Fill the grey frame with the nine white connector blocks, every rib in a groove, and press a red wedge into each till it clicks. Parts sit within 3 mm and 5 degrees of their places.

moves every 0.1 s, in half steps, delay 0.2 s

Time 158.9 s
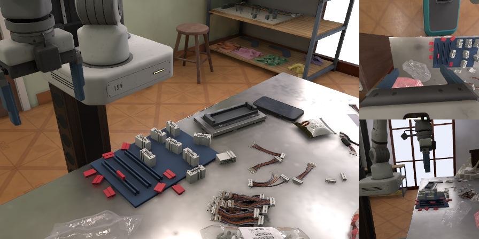C532 R443574377500600500570500571110e445458450

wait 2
R500498500
Re500504504
hold
Re501510507
Re500514509
Re500516512
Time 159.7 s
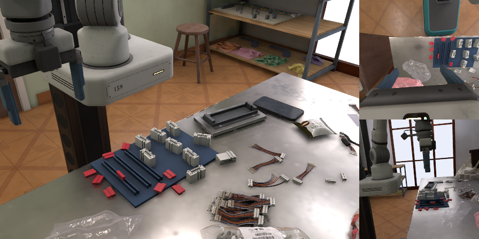C532 R443573377500600500570500571110e445458451

Re500516512
Re500518512
Re499520513
Re501522514
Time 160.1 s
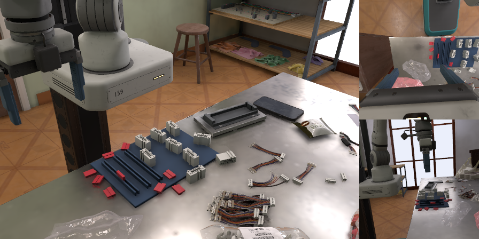C532 R443573377500600500570500571110e445461453

Re500526516
Re500528516
R500498500e500528516
Re500530516
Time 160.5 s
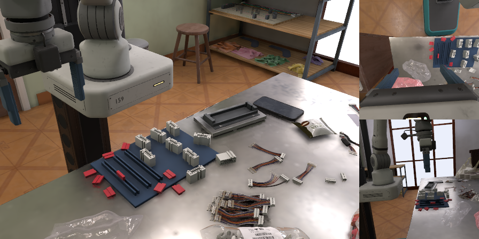C532 R443573377500600500570500571110e445466456

Re500534516
Re499536518
Re500538516
Re500538516
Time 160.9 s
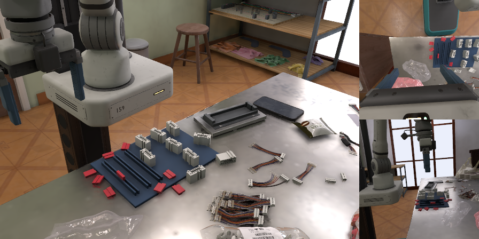C532 R443573377500600500570500571110e445473460

Re500538516
Re499538513
Re500538512
Re500538512
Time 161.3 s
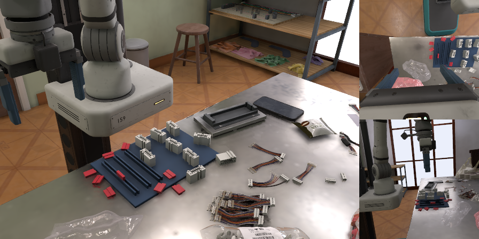C532 R443573377500600500570500572110e445481463

Re500538512
R500500500e500540509
Re500540509
Re501540507
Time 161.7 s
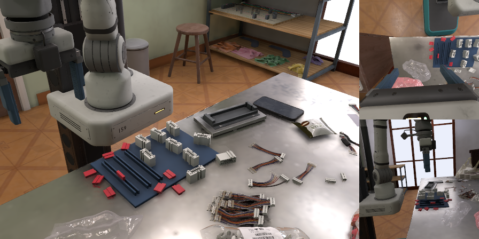C532 R443573377500600500570500572110e445489466

Re501540507
R500500500e501540507
Re500540504
Re500540504
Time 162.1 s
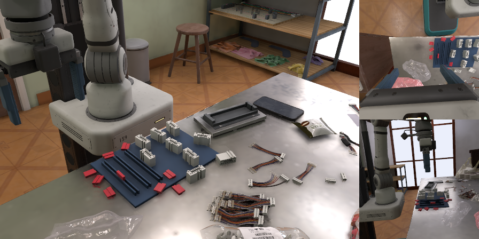C532 R443573377500600500570500572110e445497468

Re501540503
Re501540503
Re500540500
Re500540500
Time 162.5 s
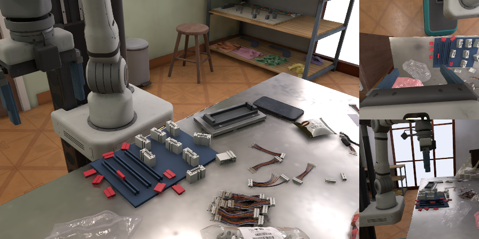C532 R443573377500600500570500572110e445506469

Re500540500
Re501542498
R501502498e499544497
Re500544496
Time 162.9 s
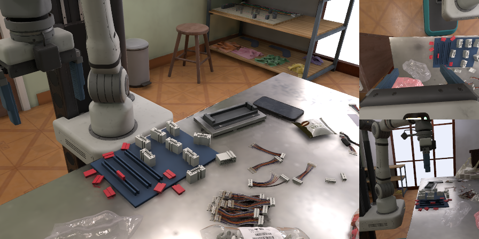C532 R443573377500600500570500572110e445514470

Re500542496
Re500542496
Re500538496
Re500534496
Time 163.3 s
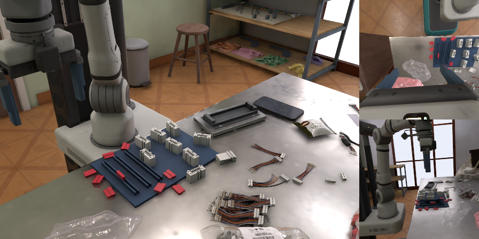C532 R443573377500600500570500572110e445524469

Re500528496
Re500526496
Re500524496
Re500522496
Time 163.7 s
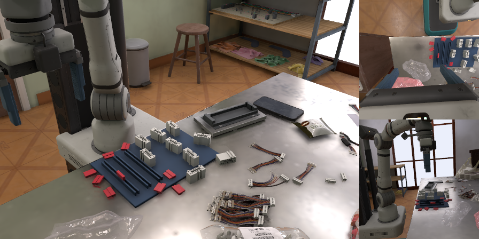C532 R443573377500600500570500572110e445531468

hold
Re500514496
R498502499
Re499514497
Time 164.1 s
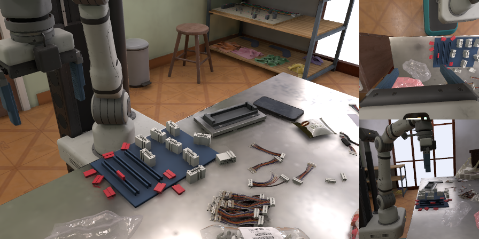C532 R443573377500600500570500572110e445535467

hold
hold
hold
hold
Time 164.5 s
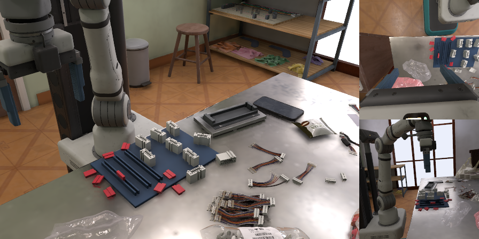C532 R443573377500600500570500572110e445538467

R506498506500506500460
R516498513500512500460
R529506525500524500460
R544520536500536500460
R561538550500550500460
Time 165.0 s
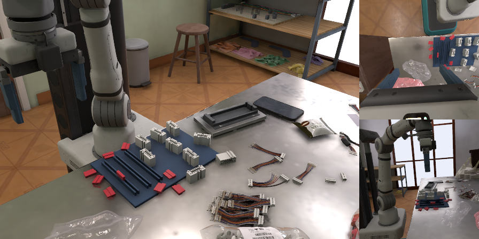C532 R444573378500600500573500569102e445537468

R574552560500560500464
R581560568500566500500
R583564569500568500500
R583568569498570499500
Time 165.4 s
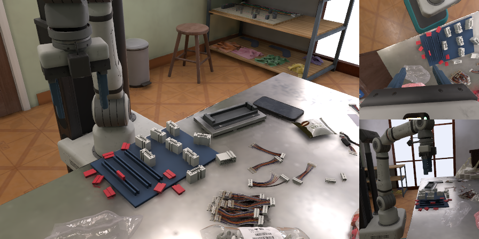C532 R457581388500600500592500539066e447536479

R582570566499568497500
R580570565501566498500
R579572564501566498500
R575572562501564498500
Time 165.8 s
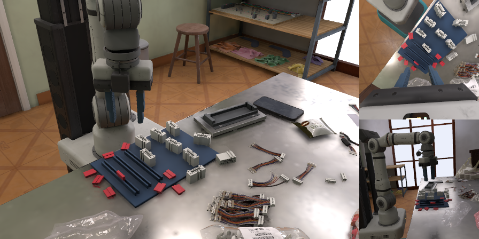C532 R475595402499600499599501490048e444536490

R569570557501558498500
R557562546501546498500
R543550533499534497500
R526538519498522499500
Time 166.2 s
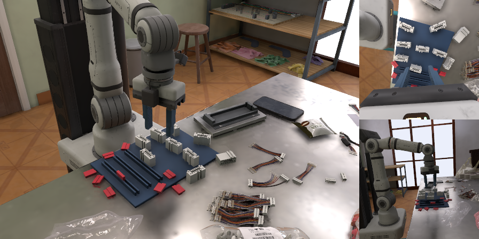C532 R491611415499600500584501446048e442536492

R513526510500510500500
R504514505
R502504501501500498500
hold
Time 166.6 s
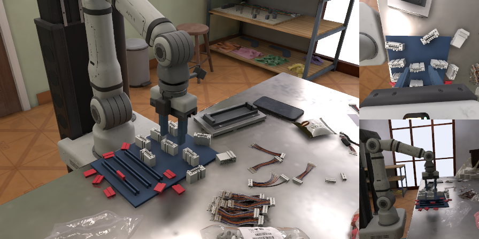C532 R497619420499600500574501432048e443536491

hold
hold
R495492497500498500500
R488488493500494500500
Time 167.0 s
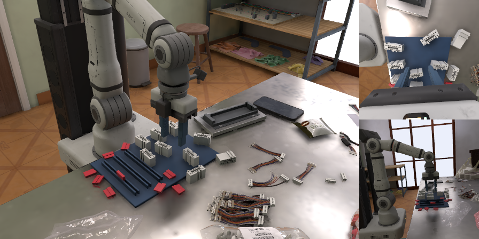C532 R497620420500600500573500432048e443536491

R475494488501488498500
R466504483502484497500
R473514487501488498500
R487518495500494500500
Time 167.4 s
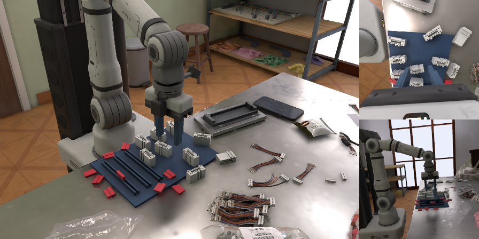C532 R493619418501600501578500437048e442536491

hold
R500504500
hold
R500500500
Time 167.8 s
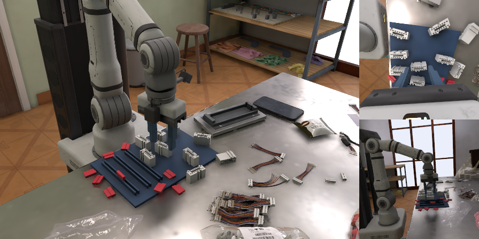C532 R491621417501600501580500440048e442536492

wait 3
R500504500
R499508502
R497512501
R498512499
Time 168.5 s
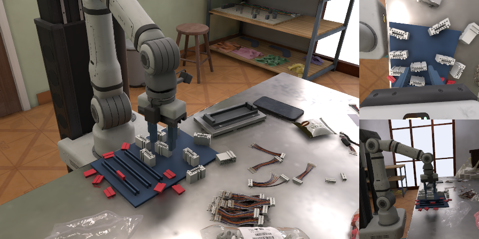C532 R491622417501600501580500440048e443536492

R500508500
hold
hold
hold
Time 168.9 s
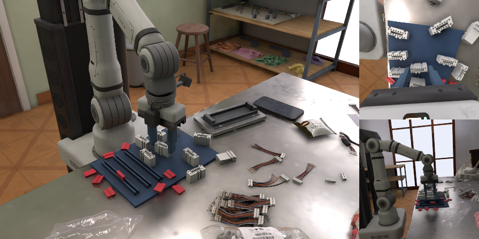C532 R491624417501600501580500440048e443536491

hold
R500500500500500500460
R500500500500500500460
R500500500500500500460
R500500500500500500490
R500494500500500500490
R500482500500500500490
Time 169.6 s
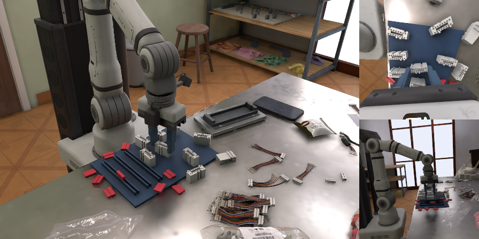C532 R491624417501600501580500440043e443536491

R503472504500494500500
R509468509500482500500
R518470517500462500500
R528472527500440500500
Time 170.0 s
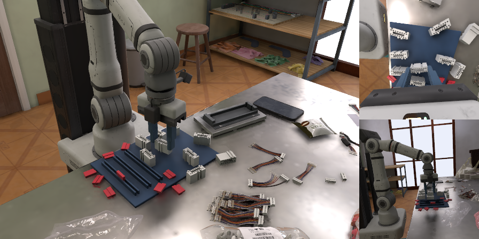C532 R491621417501600501581500442043e442536492

R535474536500424500500
R539478540500416500500
R541482541500412500500
R541484541500410500500
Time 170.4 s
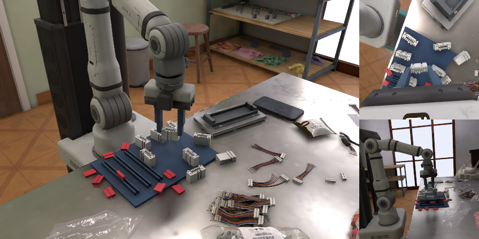C532 R496615423500600501598500478043e440536494

R541488541500410500500
R543490542501412498500
R543492542501412498500
R541494541500410500500
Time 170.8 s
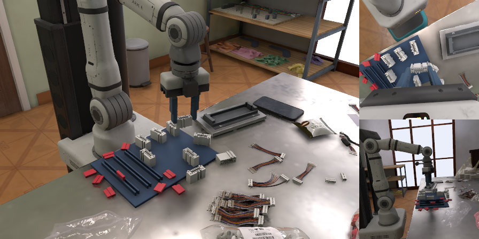C532 R505611432500600500590500543043e438536494

R541494541500410500500
R543496542501410498500
R543498542501410498500
R543502542501410498500
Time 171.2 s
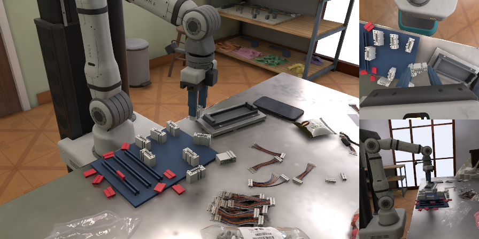C532 R514610440500600500544500590043e438536492

R539506540501416498500
R535510536501426498500
R527512526501442498500
R516514516500464500500
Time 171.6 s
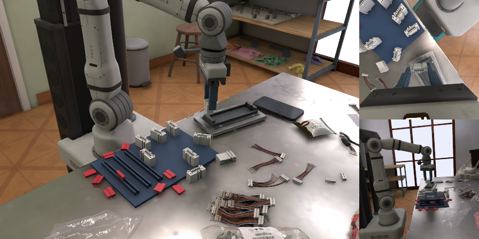C532 R524610449501600500480500598043e441536489

R507512508500482500500
hold
hold
hold
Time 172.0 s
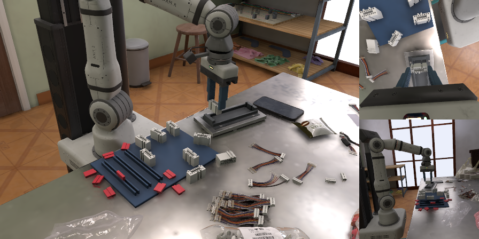C532 R528613453501600501452500588043e443536488

hold
hold
R497512498
R492524498501500503500
R494528499
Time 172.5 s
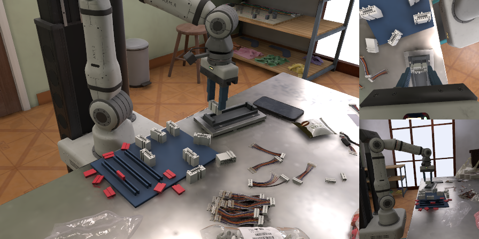C532 R528613453501600501452500587043e443536488

R498526499
R500524500
R500522500
R498512499
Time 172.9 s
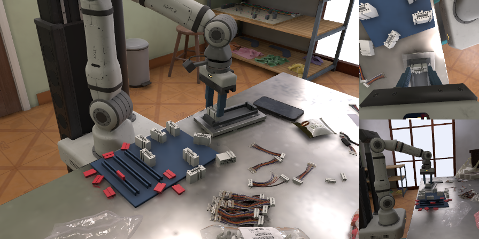C532 R527619453500600501451499587043e444536487

hold
hold
R498500499500500500510
R498500499500500500507
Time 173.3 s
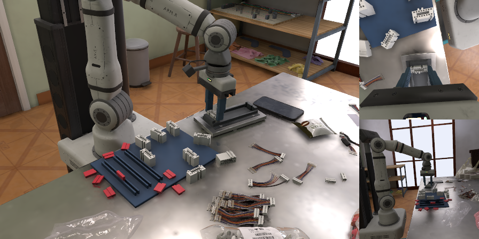C532 R527621453500600501451499587043e445536487

hold
hold
R500498500499500502509
R500488500
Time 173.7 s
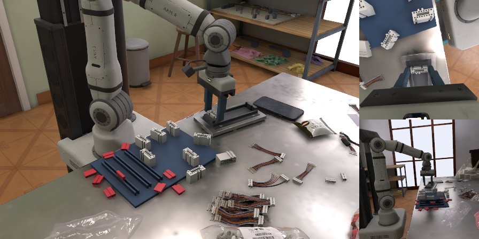C532 R526621453500600501451499587050e445536487

R500478500500498500500
R498474492500492500500
R494478478500484500500
R489482457500470500500
